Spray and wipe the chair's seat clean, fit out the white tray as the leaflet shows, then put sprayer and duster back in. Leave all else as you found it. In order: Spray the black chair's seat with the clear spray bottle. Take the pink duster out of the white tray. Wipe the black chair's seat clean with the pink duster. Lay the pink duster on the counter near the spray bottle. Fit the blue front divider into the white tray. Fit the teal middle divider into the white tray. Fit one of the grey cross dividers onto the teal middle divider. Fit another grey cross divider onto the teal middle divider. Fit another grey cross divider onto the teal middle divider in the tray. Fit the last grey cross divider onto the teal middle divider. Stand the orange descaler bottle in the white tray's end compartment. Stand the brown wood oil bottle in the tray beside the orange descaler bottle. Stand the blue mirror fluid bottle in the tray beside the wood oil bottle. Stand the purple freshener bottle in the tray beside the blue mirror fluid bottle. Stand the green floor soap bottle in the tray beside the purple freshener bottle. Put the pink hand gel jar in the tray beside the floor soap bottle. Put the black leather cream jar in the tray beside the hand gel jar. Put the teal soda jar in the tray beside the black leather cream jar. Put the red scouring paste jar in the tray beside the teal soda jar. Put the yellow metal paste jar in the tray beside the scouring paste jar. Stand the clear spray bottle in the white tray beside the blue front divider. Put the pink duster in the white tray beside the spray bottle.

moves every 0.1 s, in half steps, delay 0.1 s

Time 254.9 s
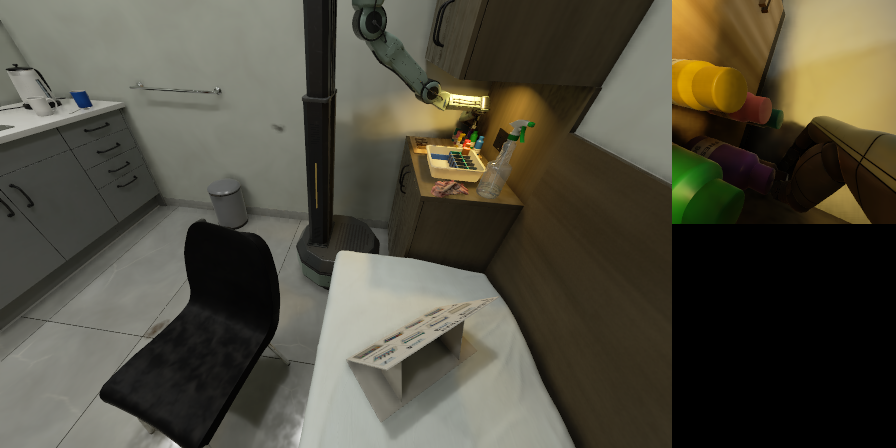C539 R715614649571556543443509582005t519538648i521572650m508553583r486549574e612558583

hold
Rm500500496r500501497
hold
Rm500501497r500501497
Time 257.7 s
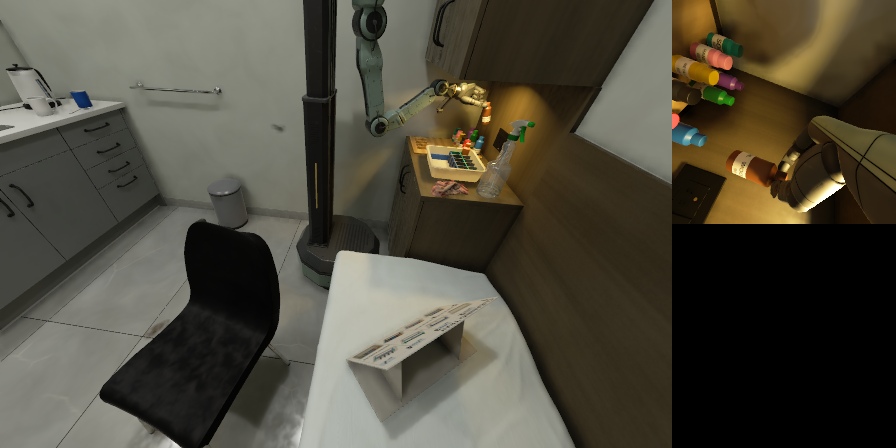C539 R689571587582527449555488582006t520538649i521573650m508554576r486552567e553596572

R474516427498548511500
R475522429501548514500
R475526433503548516500
R475530442506546519500
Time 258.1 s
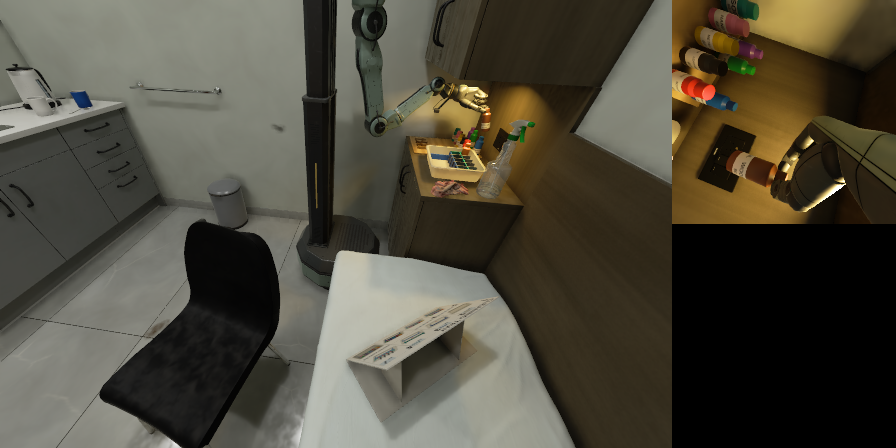C539 R682575570558532425580494559006t520538649i521573650m508554576r486552567e553596573

R476536449510544521500
R480542461516540519500
R484548470518536519500
R490556481519530515500
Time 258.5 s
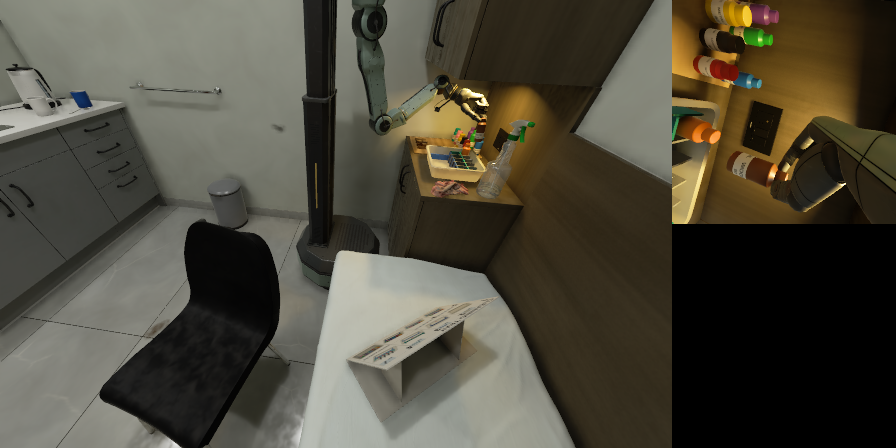C539 R675583559527544415595502531006t520538649i521573650m508554576r486552567e560594575

R494560491516522511500
R495562497509512506500
R498554500505504503500
R498532500
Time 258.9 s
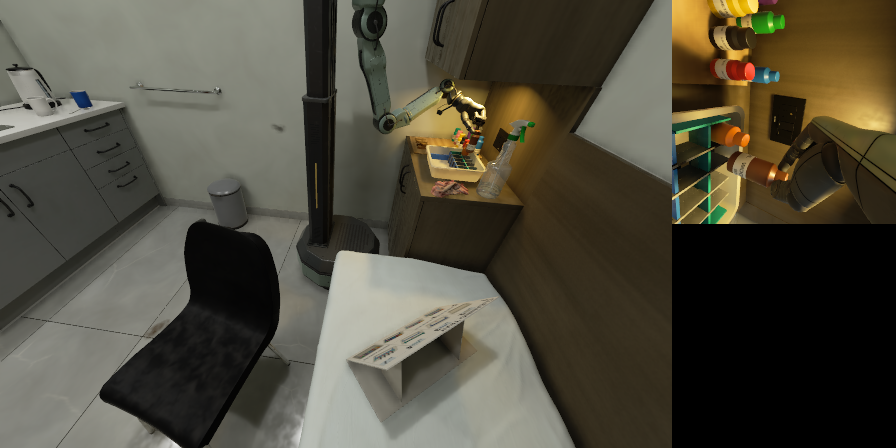C539 R672597556508556417599507515006t520538649i521573650m508554576r486552567e563593575

hold
hold
R502498502502500500500
R503502504504500501500
